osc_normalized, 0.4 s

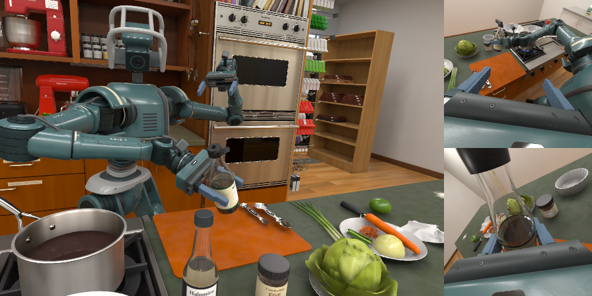R 545 -342 1085, 95 -8 -30, -21 -88 -42, 58. L 335 45 1289, 10 -87 -48, -99 -7 -9, 110. Camera 730 -931 1337, -33 91 -24, 93 36 6

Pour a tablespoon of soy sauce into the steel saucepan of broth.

[-0.392, -0.328, 0.197, 0.444, -0.116, -0.062, 0.13, 0.000, 0.000, 0.000, 0.000, 0.000, 0.000, -1.00]
